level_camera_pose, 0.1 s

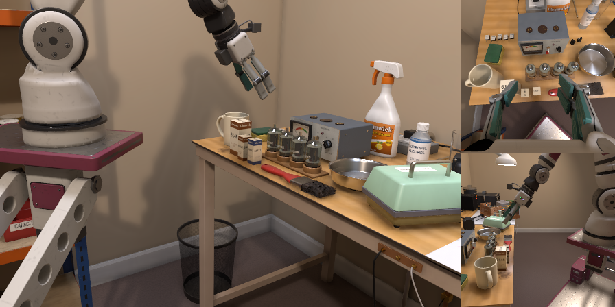R 67 126 991, 49 82 30, 49 2 -87, 74. Camera 333, 1 29 96, 100 -2 0
R517531498549582530549502413074

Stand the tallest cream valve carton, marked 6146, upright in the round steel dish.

R509534508541587527552502415074
